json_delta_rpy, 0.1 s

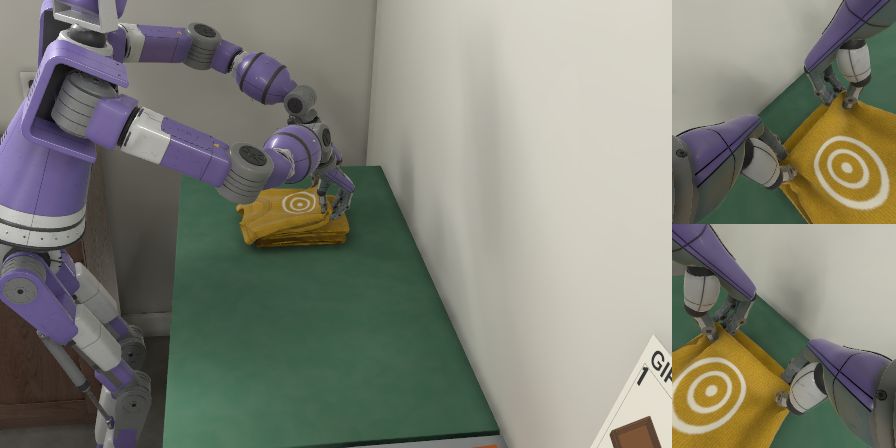R 575 -3 88, -23 7 -97, 97 11 -22, 3, tips 15 40 123, 20 58 126, 4 58 126, -13 51 122. L 590 137 87, -24 1 -97, -88 41 23, 1, tips 20 -40 124, 21 -58 126, 4 -55 125, -13 -49 122. Base. Camera 94 -1563 985, 27 83 -50, 96 -28 4

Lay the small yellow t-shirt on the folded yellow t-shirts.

{"right": {"position": {"x": 2.0, "y": -0.3, "z": -2.6}, "rotation": {"roll": 0.0, "pitch": 0.3, "yaw": 0.0}, "grip": 0.00}, "left": {"position": {"x": 2.4, "y": 0.0, "z": -2.5}, "grip": 0.00}}
